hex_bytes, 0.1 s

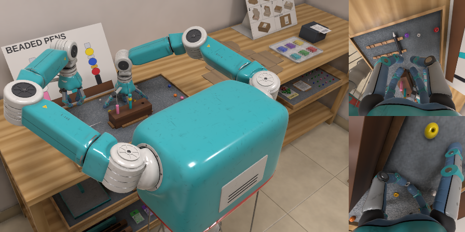R -157 911 1143, 0 100 0, -39 0 92, 8, tips 0 -10 111, 92 0 112, 0 11 111, -91 0 113. L -325 781 979, 1 100 0, -92 1 38, 24, tips 0 19 123, 18 0 123, 0 -18 123, -18 0 123. Base. Camera 930, 4 65 76, 100 -6 0

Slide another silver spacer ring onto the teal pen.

800800800800800800FFF80080080080080080080080080081180080F800800800800800800D02800800800800800800800800800800800800800800800
